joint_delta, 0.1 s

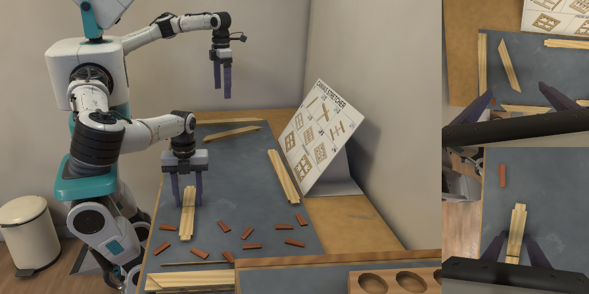R joints 85 87 -107 139 -107 76 -22, 272 -328 24, 0 0 -100, 97 -24 0, 54. L joints 107 20 -93 80 105 -96 60, 500 80 230, 0 0 -100, 0 -100 0, 128. Torso joints 365. Base. Camera 162 -1144 613, 23 86 -45, 96 -27 -3

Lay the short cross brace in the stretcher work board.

R499503500500502497493460 B500500500
